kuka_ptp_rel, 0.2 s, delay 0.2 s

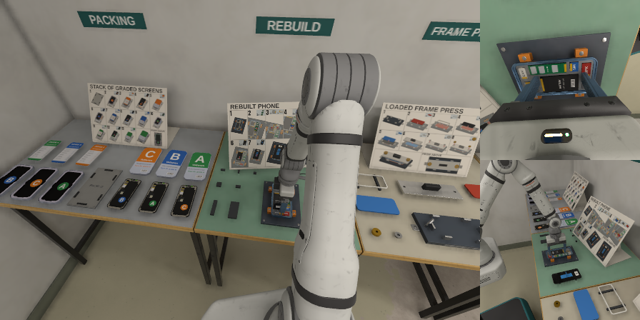R joints 14 33 123 2 23 -89, 488 -101 40, 2 1 -100, -96 28 -2, 84. Torso joints 503. Base. Camera 5 138 739, 72 -11 -69, -14 -99 0

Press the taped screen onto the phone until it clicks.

PTP_REL {A1 0.03, A2 -0.78, A3 0.06, A4 -0.03, A5 0.72, A6 0.00}
